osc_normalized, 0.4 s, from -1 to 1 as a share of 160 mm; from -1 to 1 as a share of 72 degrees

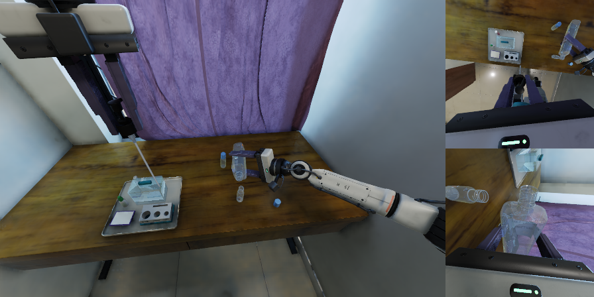R 585 -110 133, 58 72 -38, 28 26 92, 78. L 414 150 451, 0 0 -100, 26 -96 0, 31. Base. Head -6 42. Camera 153 -9 607, 74 -8 -67, -10 -99 0

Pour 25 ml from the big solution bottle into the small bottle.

[0.088, -0.076, -0.091, -0.071, -0.102, 0.019, -0.14, 0.000, 0.000, 0.000, 0.000, 0.000, 0.000, 1.00, 0.000, 0.000, 0.000, 0.000, 0.000]
